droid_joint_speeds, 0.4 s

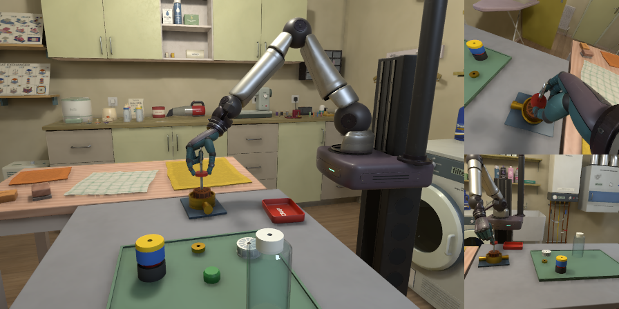R joints 38 35 39 110 41 13 -48, 559 65 938, -5 40 -91, 99 14 0, 18, tips 15 24 124, 15 70 125, 6 43 67, -10 40 60, -21 40 54. Torso joints 665. Base. Camera 549 941 1187, -9 -97 -22, -100 10 0

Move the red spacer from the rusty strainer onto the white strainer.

[-0.11, -0.36, -0.17, -0.09, -0.09, 0.37, 0.33, 0.97, 0.000, 0.000, 0.000, 0.000, 0.000, 0.000, 0.000, 0.000, -0.003, 0.000, 0.002, -0.003, 0.000, 0.000, -0.002, 0.000, 0.000, 0.000, 0.000]
